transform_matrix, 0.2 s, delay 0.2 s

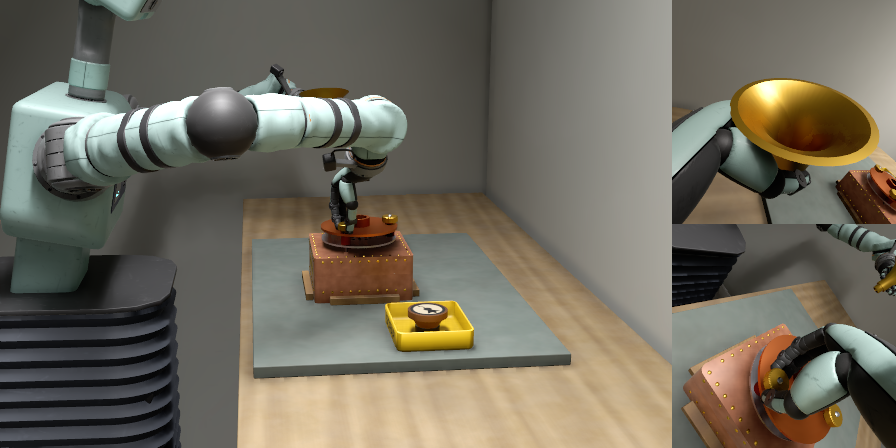R 493 -167 978, 0 0 -100, -27 96 0, 18, tips 13 24 104, 20 55 105, 5 55 105. L 498 303 1079, 0 -95 -31, -100 0 0, 27, tips 13 -19 104, 20 -58 105, 5 -60 105. Base. Camera 349 -1661 1363, 8 97 -25, 100 -9 -1
right matrix: -0.964 -0.265 -0.004 0.493 -0.265 0.964 -0.005 -0.167 0.005 -0.003 -1.000 0.978; gripper: 0.018; thumb: 0.013 0.024 0.104; index: 0.020 0.055 0.105; middle: 0.005 0.055 0.105
left matrix: -0.003 -1.000 0.002 0.498 -0.308 -0.001 -0.951 0.303 0.951 -0.004 -0.308 1.079; gripper: 0.027; thumb: 0.013 -0.019 0.104; index: 0.020 -0.058 0.105; middle: 0.005 -0.060 0.105
base: 0.000 0.000 0.000

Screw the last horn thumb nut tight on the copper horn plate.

right matrix: -0.873 0.488 0.003 0.492 0.488 0.873 0.001 -0.168 -0.002 0.002 -1.000 0.979; gripper: 0.004; thumb: 0.015 0.042 0.098; index: 0.018 0.046 0.102; middle: 0.005 0.046 0.102
left matrix: -0.002 -1.000 0.002 0.498 -0.310 -0.001 -0.951 0.303 0.951 -0.002 -0.310 1.079; gripper: 0.012; thumb: 0.014 -0.032 0.101; index: 0.019 -0.052 0.104; middle: 0.005 -0.053 0.103
